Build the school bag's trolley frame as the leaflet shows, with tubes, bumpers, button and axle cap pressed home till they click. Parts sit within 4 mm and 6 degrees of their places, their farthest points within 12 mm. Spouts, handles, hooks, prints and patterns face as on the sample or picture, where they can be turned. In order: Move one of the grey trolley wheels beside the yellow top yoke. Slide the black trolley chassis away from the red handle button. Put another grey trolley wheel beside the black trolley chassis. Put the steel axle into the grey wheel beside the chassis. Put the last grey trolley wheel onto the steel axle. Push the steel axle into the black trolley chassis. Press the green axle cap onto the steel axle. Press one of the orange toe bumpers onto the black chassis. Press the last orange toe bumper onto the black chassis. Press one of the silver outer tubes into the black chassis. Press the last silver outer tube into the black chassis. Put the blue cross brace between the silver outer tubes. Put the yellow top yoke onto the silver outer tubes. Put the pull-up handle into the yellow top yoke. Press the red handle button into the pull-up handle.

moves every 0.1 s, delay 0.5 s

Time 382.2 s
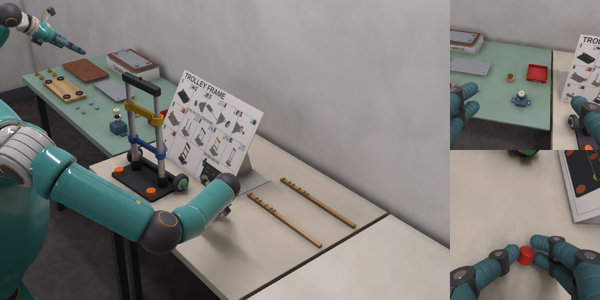C531 R491755587480578560579477557012t500486645i512514645m488515647e465695490 L373668696555564554570500429105t500562646i512440646m488440646e290684662

R499504499513500505500
R499505499510500504500
R500508499507500502500t500501499m500497499
R500509500504500501500
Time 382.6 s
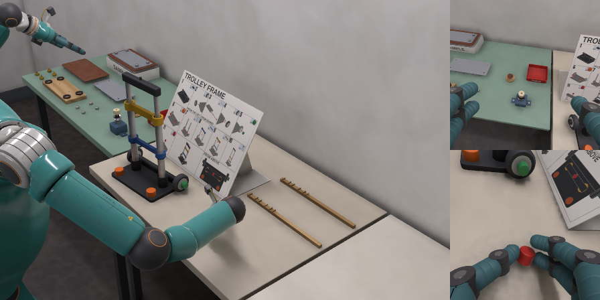C531 R491755586474559576583472549012t500486645i512514645m488515647e459704487 L373668696555564554570500429105t500562646i512440646m488440646e290684662

Ri500501500m500498499
R500502500t500501500
hold
Rt500503500i500499500m500496499
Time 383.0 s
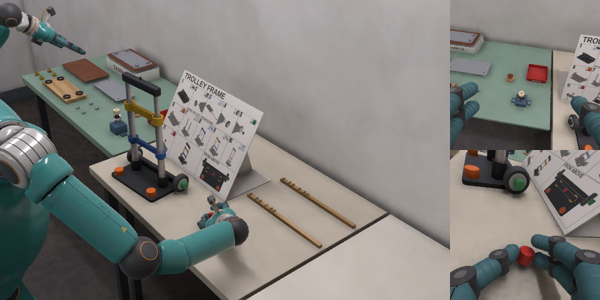C531 R491756586472541587585469543012t500486646i512515646m488515647e453712489 L373668696555564554570500429105t500562646i512440646m488440646e290684662

Rt500502500m500497499
Rt500501500i500499500m500499500
R500501500t500499500i500501500m500501500
R500500500t500497500i500503500m500502500
